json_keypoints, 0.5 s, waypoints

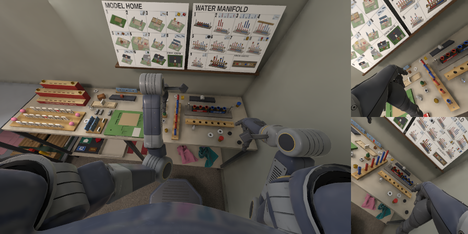R 325 -268 312, 0 -1 -100, 100 0 0, 72, tips 15 -12 123, 15 106 124, 6 43 74, -10 40 67, -22 39 60. L 501 75 323, 0 0 -100, -100 0 0, 72, tips 15 12 123, 15 -106 124, 6 -43 74, -10 -40 66, -21 -39 59. Base. Camera 96 10 778, 56 1 -83, 3 -100 0
{"right": {"points": [325.1, -267.2, 432.4, 279.6, -267.8, 312.2, 371.4, -267.8, 312.5], "thumb": [15.1, -12.3, 123.0], "index": [15.3, 105.5, 123.8], "middle": [6.0, 43.3, 74.0], "ring": [-9.7, 39.8, 66.6], "little": [-21.6, 39.3, 59.7]}, "left": {"points": [500.4, 75.6, 443.1, 454.8, 75.1, 323.0, 546.6, 75.1, 323.2], "thumb": [15.1, 12.3, 123.0], "index": [15.3, -105.6, 123.7], "middle": [6.2, -43.4, 74.4], "ring": [-9.7, -40.0, 65.9], "little": [-20.9, -39.3, 59.4]}, "base": [0.0, 0.0, 0.000]}

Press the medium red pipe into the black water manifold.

{"right": {"points": [331.1, -274.9, 429.1, 285.1, -274.6, 309.3, 376.5, -274.7, 309.0], "thumb": [14.9, -12.0, 123.1], "index": [15.6, 105.6, 124.2], "middle": [6.0, 43.3, 73.9], "ring": [-9.8, 39.8, 66.4], "little": [-21.5, 39.3, 59.6]}, "left": {"points": [506.4, 67.7, 441.1, 460.2, 68.1, 321.3, 551.7, 68.1, 320.9], "thumb": [15.1, 12.0, 123.1], "index": [15.5, -105.7, 124.2], "middle": [5.7, -43.5, 74.0], "ring": [-9.8, -40.1, 65.9], "little": [-20.6, -39.3, 59.2]}, "base": [85.8, -92.9, -0.038]}
